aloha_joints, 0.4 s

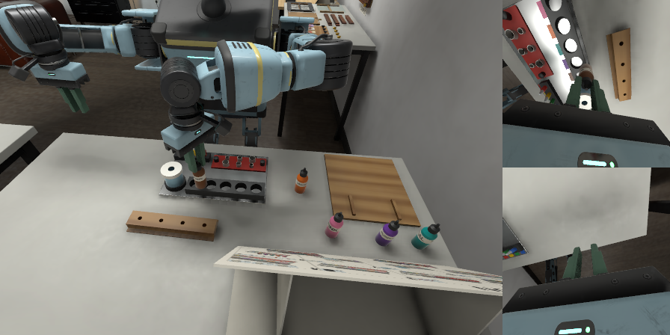R joints 128 77 -76 126 -74 107 -125, 373 -355 169, 1 0 -100, -5 -100 0, 19. L joints 133 13 -95 84 -76 90 -50, 522 18 131, 0 0 -100, 87 -50 0, 18. Torso joints 385. Base. Camera 925 183 543, -70 -5 -71, -10 100 2
[2.317, 0.227, -1.662, 1.465, -1.331, 1.563, -0.867, 0.17, 2.230, 1.336, -1.326, 2.206, -1.297, 1.862, -2.175, 0.17, 0.385, 0.000, 0.000, 0.000]

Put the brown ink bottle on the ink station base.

[2.306, 0.184, -1.661, 1.507, -1.338, 1.539, -0.785, 0.00, 2.231, 1.336, -1.325, 2.207, -1.296, 1.862, -2.174, 0.17, 0.385, 0.000, 0.000, 0.000]
